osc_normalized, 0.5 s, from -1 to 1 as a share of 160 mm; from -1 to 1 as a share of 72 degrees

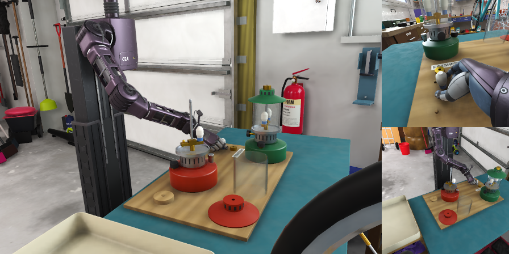R 554 21 844, 35 62 -70, 87 -49 0, 21, tips 13 16 105, 13 63 105, 5 36 62, -8 34 56, -17 33 50. Base. Camera 1009 -1092 1281, -46 85 -28, 88 46 -4

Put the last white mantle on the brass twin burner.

[0.006, 0.000, -0.003, 0.000, 0.000, 0.000, 0.68, -0.001, 0.032, 0.000, 0.001, -0.029, 0.001, 0.000, 0.000, 0.000, 0.000, 0.000, 0.000, 0.000, 0.000, 0.000, 0.000, 0.000, 0.000]
